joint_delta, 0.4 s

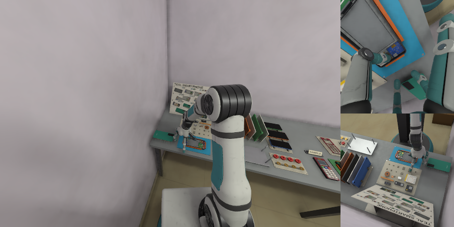R joints -6 30 116 13 32 -79, 538 77 23, 5 13 -99, 28 95 13, 68, tips 0 -37 142, 113 -37 129, 26 36 147, -26 36 147, -107 -35 135. Torso joints 633. Base. Camera 19 183 781, 73 -2 -68, -3 -100 0

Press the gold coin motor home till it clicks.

R506480506538514461509t500486507i500500500m500500500r500500500l496499496 T498 B500500500
